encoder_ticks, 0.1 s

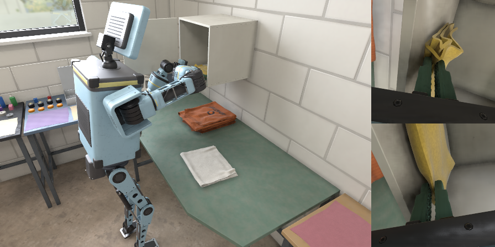R joints 111 7 -106 88 -153 81 12, 624 6 391, 96 -10 -28, 28 -3 96, 7. L joints 49 -3 -8 105 -2 -72 -87, 640 166 392, 95 -10 -29, 29 -4 96, 7. Torso joints 512. Base. Camera -317 -1141 950, 48 70 -52, 82 -57 -1
3309,2123,845,3055,311,2971,2184,7,2603,2009,1954,3241,2030,1229,1063,7,512,0,0,2048

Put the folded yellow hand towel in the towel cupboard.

3313,2129,848,3061,318,2966,2177,42,2608,2010,1953,3243,2030,1216,1061,42,512,0,0,2048
